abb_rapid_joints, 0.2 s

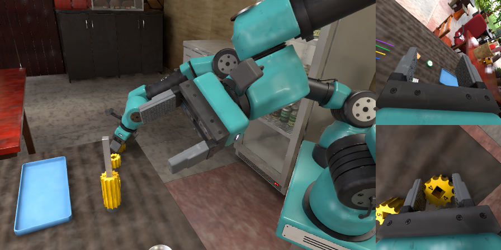R joints -17 79 50 142 -32 28, 813 130 28, 47 11 -88, 23 -97 1, 48. L joints 21 -17 134 60 -43 150, 317 554 429, 54 78 -31, 79 -35 50, 72. Camera 156 800 602, 40 -79 -46, -88 -48 5
T_ROB_R: MoveAbsJ [-17.0,78.5,50.2,142.0,-32.5,27.7], vmax, fine, tool0;
T_ROB_R: g_MoveTo 48.3;
T_ROB_L: MoveAbsJ [20.5,-17.2,134.1,60.3,-43.5,149.8], vmax, fine, tool0;
T_ROB_L: g_MoveTo 71.9;

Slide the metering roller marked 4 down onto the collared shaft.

T_ROB_R: MoveAbsJ [-18.3,76.1,52.1,142.1,-33.5,28.5], vmax, fine, tool0;
T_ROB_R: g_MoveTo 40.0;
